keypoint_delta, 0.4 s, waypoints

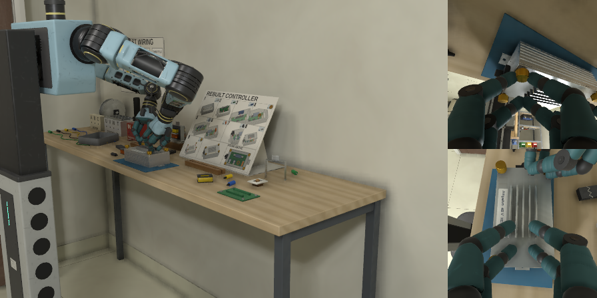R -275 384 1862, -40 82 41, 71 0 70, 16, tips 19 -16 131, 19 16 131, -19 16 131, -19 -15 132. L -336 386 1965, -18 87 -47, 94 1 -35, 10, tips 18 13 130, 19 -13 130, -19 -3 130, -19 6 129. Base. Camera 461, 0 21 98, 100 1 0

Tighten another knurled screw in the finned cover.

R500509500497500497504500502t500500500i500500500m500504501r500492503 L506501499479499507499499503t501471483i501542468m500537467r500463469 B500500500
